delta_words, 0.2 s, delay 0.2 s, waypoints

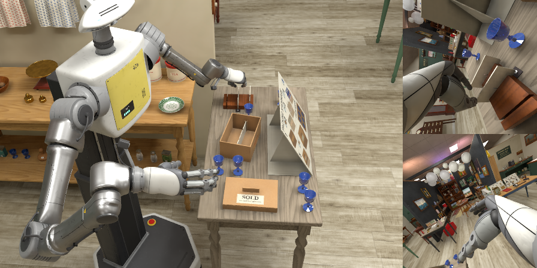R -64 828 800, 59 43 69, 79 -14 -59, 104, tips 9 -10 133, 25 112 135, 7 113 135, -11 113 131. L 118 1340 1877, 14 82 55, -99 7 15, 11, tips 15 -32 134, 16 -70 135, 7 -47 80, -11 -43 71. Base. Camera 2238, -4 66 75, 100 6 0

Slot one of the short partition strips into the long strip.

R right 0 tipaway 0 L left 1 down 30 tipaway 0 close 7t500494500i500504500m500500500r500500498 B500501500
